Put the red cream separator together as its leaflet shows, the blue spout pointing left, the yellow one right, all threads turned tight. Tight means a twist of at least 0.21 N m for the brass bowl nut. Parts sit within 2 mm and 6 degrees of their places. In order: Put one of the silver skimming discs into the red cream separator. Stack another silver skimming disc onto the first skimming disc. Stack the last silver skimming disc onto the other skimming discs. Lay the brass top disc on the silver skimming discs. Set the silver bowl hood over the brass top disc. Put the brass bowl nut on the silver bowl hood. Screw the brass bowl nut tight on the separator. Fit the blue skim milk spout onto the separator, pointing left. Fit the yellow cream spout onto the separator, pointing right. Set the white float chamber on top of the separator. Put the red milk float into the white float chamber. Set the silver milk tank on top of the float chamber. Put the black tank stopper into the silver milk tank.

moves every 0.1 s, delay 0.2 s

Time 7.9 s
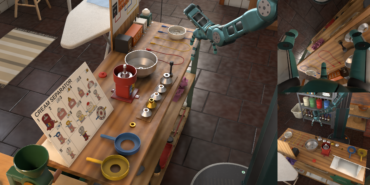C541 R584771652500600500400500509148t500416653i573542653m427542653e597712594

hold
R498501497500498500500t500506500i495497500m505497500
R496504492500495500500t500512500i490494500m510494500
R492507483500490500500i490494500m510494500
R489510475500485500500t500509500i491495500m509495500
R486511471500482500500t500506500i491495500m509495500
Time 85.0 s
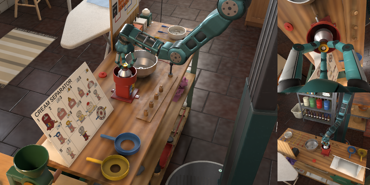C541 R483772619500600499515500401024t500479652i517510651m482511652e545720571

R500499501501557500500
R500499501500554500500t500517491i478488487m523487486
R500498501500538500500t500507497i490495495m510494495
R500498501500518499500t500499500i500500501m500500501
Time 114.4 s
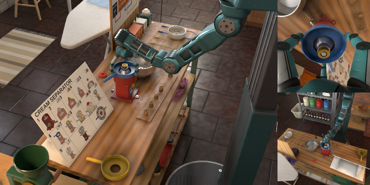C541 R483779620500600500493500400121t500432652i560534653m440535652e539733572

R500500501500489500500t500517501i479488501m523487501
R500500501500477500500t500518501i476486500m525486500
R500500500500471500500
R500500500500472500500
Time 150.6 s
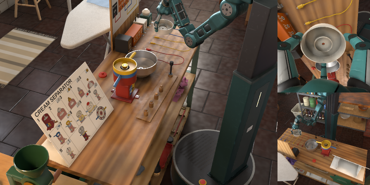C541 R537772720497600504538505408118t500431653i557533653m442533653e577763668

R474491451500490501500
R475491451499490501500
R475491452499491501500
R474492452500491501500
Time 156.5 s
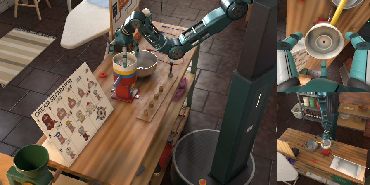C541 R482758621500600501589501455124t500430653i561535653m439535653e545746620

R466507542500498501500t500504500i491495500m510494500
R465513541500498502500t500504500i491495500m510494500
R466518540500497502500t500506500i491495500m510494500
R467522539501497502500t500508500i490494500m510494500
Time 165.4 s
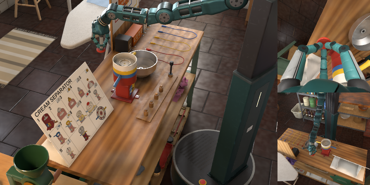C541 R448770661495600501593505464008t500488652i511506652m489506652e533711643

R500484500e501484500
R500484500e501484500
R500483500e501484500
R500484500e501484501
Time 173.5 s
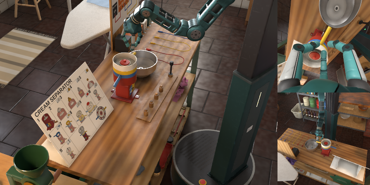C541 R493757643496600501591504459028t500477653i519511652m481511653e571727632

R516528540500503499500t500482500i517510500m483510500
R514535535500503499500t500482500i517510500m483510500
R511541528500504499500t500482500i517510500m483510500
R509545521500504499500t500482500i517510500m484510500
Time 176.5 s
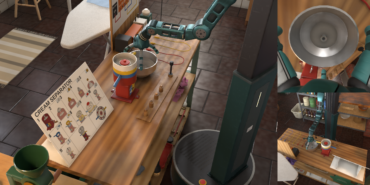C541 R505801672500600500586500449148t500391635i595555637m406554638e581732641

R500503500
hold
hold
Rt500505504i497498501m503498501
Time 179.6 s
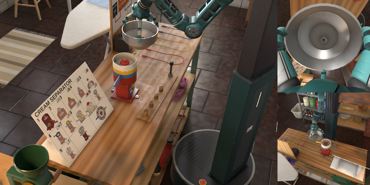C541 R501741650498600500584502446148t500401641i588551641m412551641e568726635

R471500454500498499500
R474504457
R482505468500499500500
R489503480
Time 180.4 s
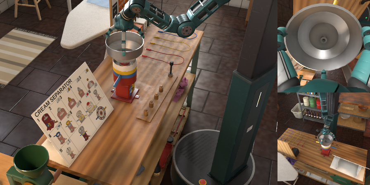C541 R483740620500600501586500449148t500401641i588551641m412551641e554715621

R500499499
hold
hold
hold
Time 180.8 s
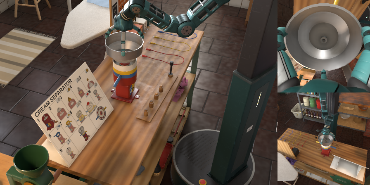C541 R482740620500600500586500449148t500401641i588551641m412551641e554715620

hold
R501504501
R502509501
R502511500
R501509500
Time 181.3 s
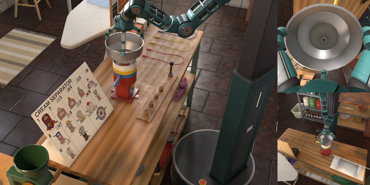C541 R483742620500600500586500449148t500401641i588551641m412551641e555715620

R501507500
R500504500
R500501500
hold
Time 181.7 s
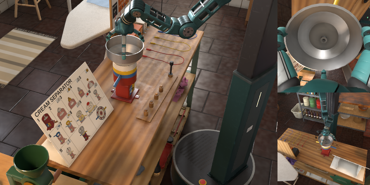C541 R483746620500600500586500449148t500401641i588551641m412551641e556717621

hold
R500500500t500510505i487493507m515492508
Rt500499500i500500501m500500501
Rt500499499i501500499m499500499
Rt500499498i501501499m499501499
Rt500499498i501501499m499501499
Rt500498498i502501499m498501499
Rt500497498i502501499m497501499
Rt500498499
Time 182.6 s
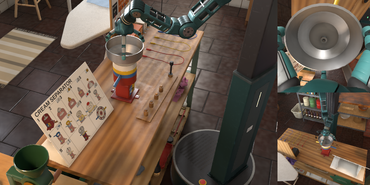C541 R483746620500600500586500449148t500398639i591552640m410552640e556717621

Ri501501499m499501499
Rt500499500
Rt500499500
Rt500499500
Rt500499500
R501495500
R501486500
R507477505500501500500
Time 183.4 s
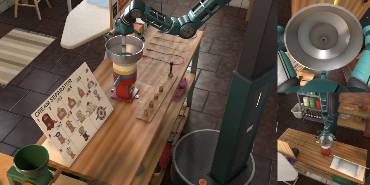C541 R483746620500600500586500449148t500394637i592553639m408553639e556717621

R520472512
R533478520
R542491525
R547504528500501499500t500506505i495497504m505497504
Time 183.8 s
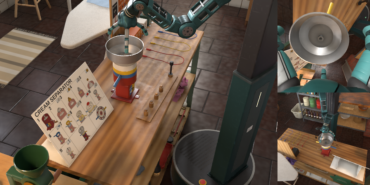C541 R488736623499600500585501448148t500394637i592553639m408553639e556717621

R547512529t500512509i490494508m510494508
R546516528t500512509i489494508m511494508
R545519527t500511508
R544522527500501499500t500509506i492495505m509495506
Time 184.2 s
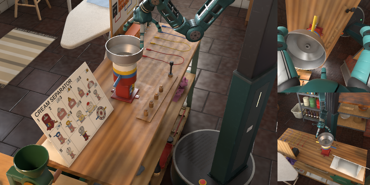C541 R507738634499600500585501447148t500401643i587550643m414550643e567725627

R543524526t500509505i490494506m511494506
R542526525t500509503i490494505m510494505
R540530524t500508502i491495504m510494503
R537534522500501500500t500506501i492496502m509495501
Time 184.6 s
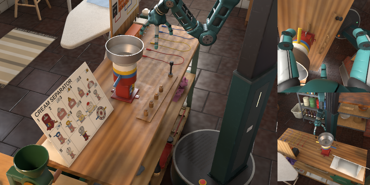C541 R525747645500600500584500447148t500413651i577544650m425543651e586734632

R534538520t500504500i490494501m511494500
R529542517501501500500t500504500i489494500m510494500
R524547514t500506500i490494500m510494500
R519548511t500510500i490494500m511494500
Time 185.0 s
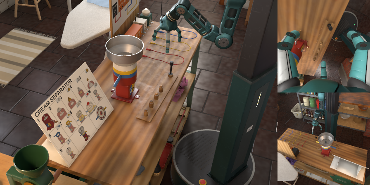C541 R541762654500600499584500446134t500421652i565538653m437536652e608738631

R513547507500501500500t500510500i490494500m511494500
R507539504t500509500i490494500m511494500
R503526502t500508500i490494500m511494500
R500514501t500508500i490494500m511494500
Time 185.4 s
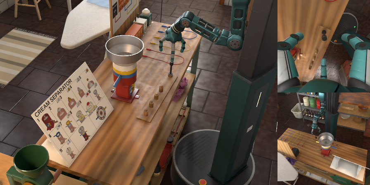C541 R548782658500600500583499445108t500432653i553531653m449529652e622737627

R500508500t500509500i490494500m511494500
R500504500t500510500i490494500m510494500
Rt500510500i490494500m510494500
R500500500t500509500i490494500m510494500
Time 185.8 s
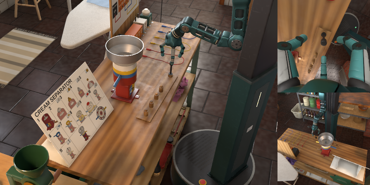C541 R548788658500600500583500445083t500442653i541524653m462522652e624737626

Rt500511500i489494500m510494500
Rt500512500i489494500m509495500
Rt500512500i491495500m504498500
Rt500512500i495497500m504498500
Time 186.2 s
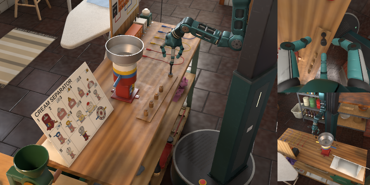C541 R548788658500600500583500445057t500455653i530517653m473516652e624737626

Rt500512500i497498500
Rt500502499i497498499m503498499
R500502500t500501500i499500500m501500500
R500506500t500505500i499500500
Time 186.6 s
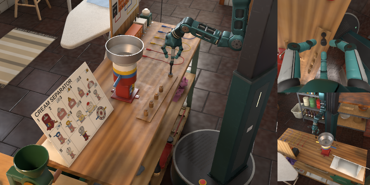C541 R548788658500600500583500445039t500469653i523513653m478513652e624737626

R500510500t500508498i493496497m507496497
R500513500t500501500i500500501m500500501
R500513500t500502500i501500500m499501500
R500512500t500504499i496498498m504498498
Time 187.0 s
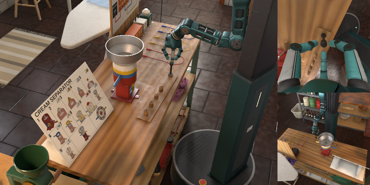C541 R548791658500600500583500445030t500474652i519511651m481511651e624737626

R500510500t500502500i502501500m498501500
R500507500
R500504500m496502502
Rt500499501
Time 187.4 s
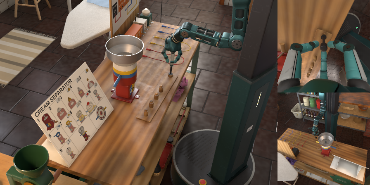C541 R548795658500600500583500445028t500476651i519511651m481511651e625737626

hold
R500500500m501500500
Rt500506500i495497500m506497500
Rt500512500i490494500m510494500
hold
Rt500504499i496498499m505497498
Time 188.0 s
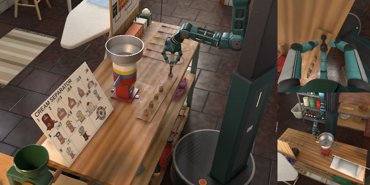C541 R548796658500600500583500445032t500475653i521512652m479512652e625737626

Rt500508495i490494494m512493493
Rt500514492i483490489m518489488
Rt500515492i481489488m519489488
hold
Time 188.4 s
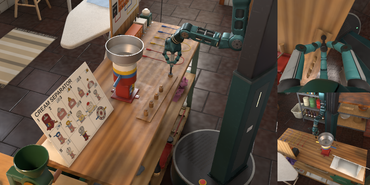C541 R548796658500600500583500445018t500483652i515509652m485508652e625737626

hold
R500497500
R500493500
R500485500
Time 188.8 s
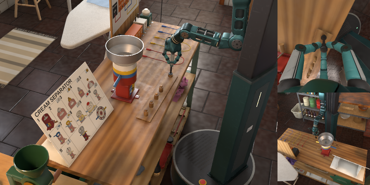C541 R548796658500600500583500445016t500484652i514508651m486508652e625737626

R498477501
R488465503501499500500
R477457506501498500500
R470452506
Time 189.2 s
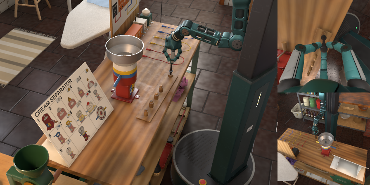C541 R548790658500600500583500445016t500484652i514508651m486508652e624737626

R468452505500499500500
R468451503
R469451501501499499500
R469451499
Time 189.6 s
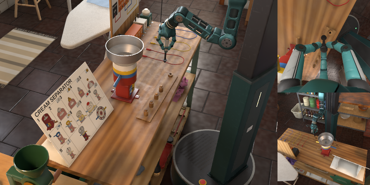C541 R537771661499600501584501446016t500484652i514508651m486508652e610738631

R469452497500499500500
R469452495
R468452494
R467453491500500500500
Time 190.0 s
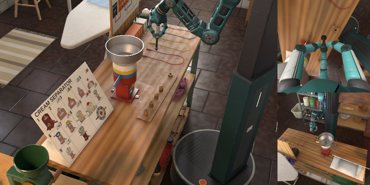C541 R524751660500600502585501447016t500484652i514508651m486508652e589735636

R466455488
R466457483
R465459480500499501500
R464463475501498501500
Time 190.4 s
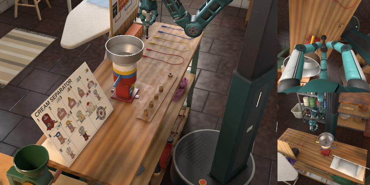C541 R510731657499600502585502448016t500484652i514508651m486508652e567725639

R464469470501497501500
R464479463500496500500
R467490458499494500500
R473507455499493500500
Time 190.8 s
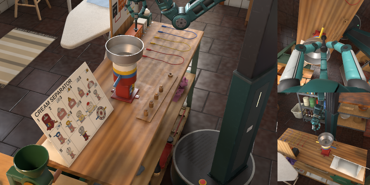C541 R495716647499600503586502450016t500484652i514508651m486508652e550712634

R481522455499493500500
R490534462499493500500
R497539471498494500500
R501533483
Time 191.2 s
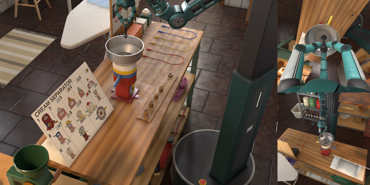C541 R483717629500600502591501458016t500484652i514508651m486508652e546706624

R502522492
R501512498
R501506500
R501503500
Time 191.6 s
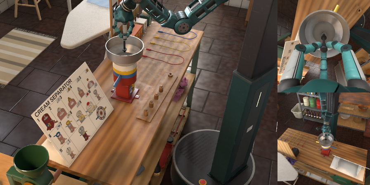C541 R482730620500600501593500463016t500484652i514508651m486508652e551712621

hold
hold
hold
R500506500
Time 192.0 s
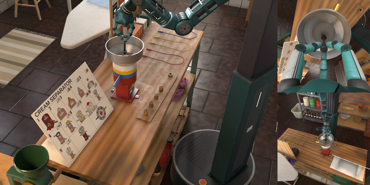C541 R483732620500600500593500463016t500484652i514508651m486508652e552713621

R499512500500499500500
R500514500
R500511501
R501509501
R500506500
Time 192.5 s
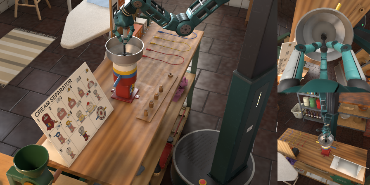C541 R482736620500600500593500464016t500484652i514508651m486508652e554714621

hold
hold
R500500500
hold
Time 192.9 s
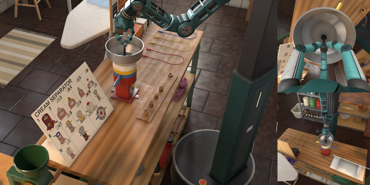C541 R482739620500600500593500463016t500484652i514508651m486508652e555715622

Ri483489489m518488489
Ri483489489m518488489
Rt500511494i487491492m514491492
Rt500504499i495497498m505497498
Rt500499500i501500500m499500500
Rt500499500i501501500m499501500
Rt500498500i501501500m499501500
Rt500498500i502501500m498501500
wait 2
Rt500498500i501501500m498501500
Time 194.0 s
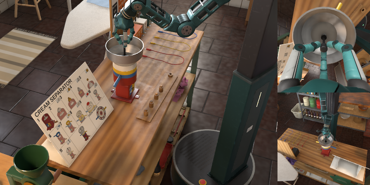C541 R482739620500600500593500463021t500481652i517510652m484509652e555715622

hold
Rt500498500i501501500
Rm499501500
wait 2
R501491500
R503482499t500497500i503502500m497502500
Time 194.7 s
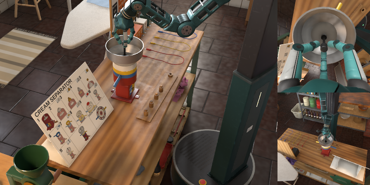C541 R482739620500600500593500463027t500478652i519511652m481511652e555715622

R515475495500500502500t500491500i508505500m492504500
R529474489499500503500t500486500i513507500m488507500
R541479484499500503500t500483500i515509500m485509500
R546486483499500503500t500486500i513507500m487507500
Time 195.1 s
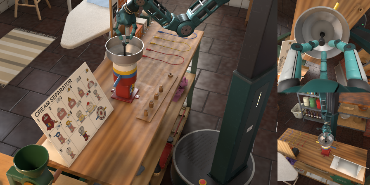C541 R486731618498600500593502463037t500473652i523513652m477513652e554715621

R544492484499500503500t500492500
R538496486
R526499490500500501500
R516501494
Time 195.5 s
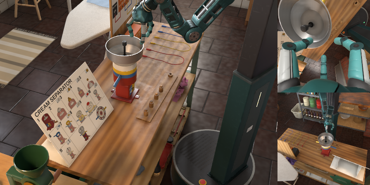C541 R504725611492600498593507463069t500457652i537521652m463521652e562721617

R508502497
R504501498
R502501499
hold
